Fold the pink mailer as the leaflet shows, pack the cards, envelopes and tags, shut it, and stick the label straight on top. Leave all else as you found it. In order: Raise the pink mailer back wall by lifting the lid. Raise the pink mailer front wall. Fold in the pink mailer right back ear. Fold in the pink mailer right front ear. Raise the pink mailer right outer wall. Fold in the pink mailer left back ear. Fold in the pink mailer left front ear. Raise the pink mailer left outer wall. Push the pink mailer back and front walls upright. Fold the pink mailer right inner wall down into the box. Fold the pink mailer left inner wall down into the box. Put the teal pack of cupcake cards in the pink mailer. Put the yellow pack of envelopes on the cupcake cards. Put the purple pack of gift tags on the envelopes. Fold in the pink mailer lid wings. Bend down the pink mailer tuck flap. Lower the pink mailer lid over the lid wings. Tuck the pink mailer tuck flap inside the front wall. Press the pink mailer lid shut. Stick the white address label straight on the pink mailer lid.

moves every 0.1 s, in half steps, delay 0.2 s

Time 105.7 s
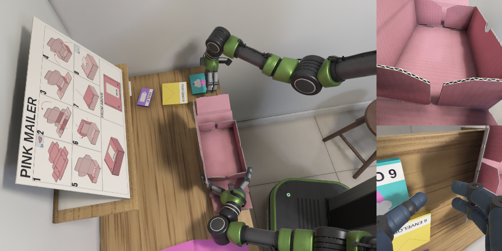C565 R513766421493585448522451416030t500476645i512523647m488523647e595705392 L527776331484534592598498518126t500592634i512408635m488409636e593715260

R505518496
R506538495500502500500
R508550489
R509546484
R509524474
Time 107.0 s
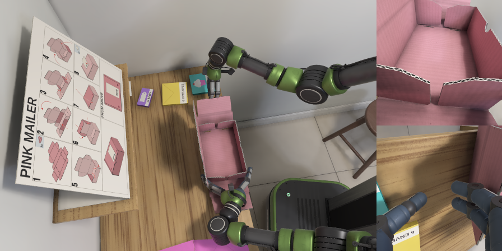C565 R515768410492585449521451415033t500474645i512524647m488524647e601711384 L527776331484534593598498518126t500592634i512408635m488409636e593715260

R512478430507500500500m500506499
R513478425504500501500
R513476425499500502500m500502500
R515480426498500506500m500501500
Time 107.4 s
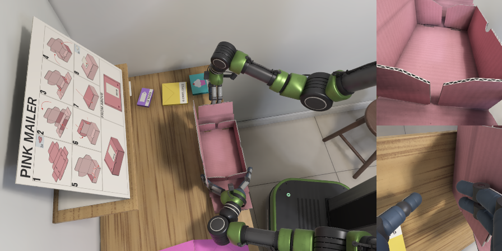C565 R516764401492587451521453414045t500469645i512530647m488533646e605714379 L527776331484534593598497518126t500592634i512408635m488409636e593715260

R514484428502502514500m500499500
R515494429511502516500m500499500
R514502431520504517500m500498501
R515514436525506513500m500499501
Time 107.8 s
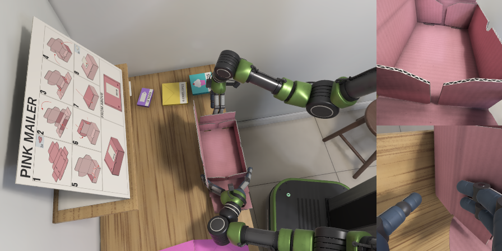C565 R518761390488587451522455414045t500469645i512530647m488533646e611718373 L527776331484534593598497518126t500592634i512408635m488409636e593715260

R513526442530508510500i500504501
R512538454531508508500i500506501
R511546466528508506500i500509502
R508552479525506503500i500511502m500499500
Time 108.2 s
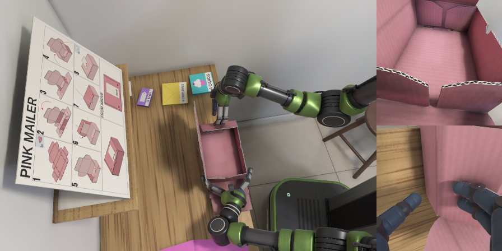C565 R519763381481591464522468408041t500469645i512523645m488530647e618721367 L528776330484534593598497518126t500593634i512407634m488409636e593715260

R504552488520504500500i500510502
R504554495515504496500
R501552498510502493500i500503501
R500550503507502490500i500500501
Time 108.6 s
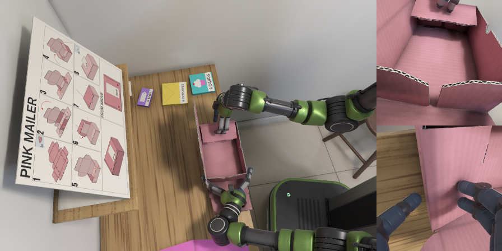C565 R520771378479595476519480404046t500469645i512534647m488530647e621722364 L527776330484534593598497518126t500593634i512407634m488409636e593715260

R500546507506500489500t500504500i500502500
R502536511504500491500t500512500i500500499
R500526513502500494500t500512500
R500516513t500512500m500499500
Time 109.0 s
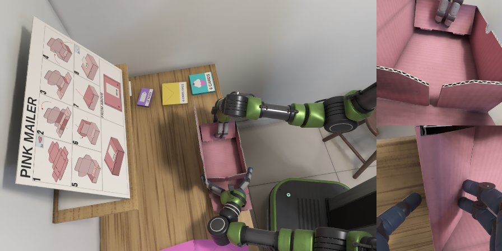C565 R520778378483597480518483403046t500471645i512537647m488531647e618722364 L527776330484534593598497518126t500593634i512407634m488409636e593715260

R500508510t500503500i500499500
R501504508t500506497i500492499m500492498
R501500506t500515492i500483497m500482496
R501498506t500525486i500476494m500474492
